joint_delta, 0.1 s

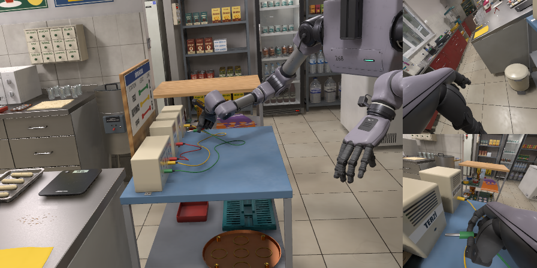R joints -12 46 95 4 -88 146, 360 -661 55, 41 -25 -88, -61 -79 -7, 0, tips 12 35 108, 22 55 110, 5 45 63, -12 43 55, -28 40 51. L joints 3 52 129 -139 84 -150, 412 289 186, 0 0 -100, -100 0 0, 96, tips 15 12 123, 26 -105 124, 5 -106 125, -16 -106 122, -40 -102 103. Torso joints 527. Base. Camera 1168 897 596, -45 -84 -30, -87 49 -9

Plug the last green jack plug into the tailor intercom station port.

R577448418455491482500t509525484i498477482m500500500r500500500l500500500 L499500500500500500500 B500500500
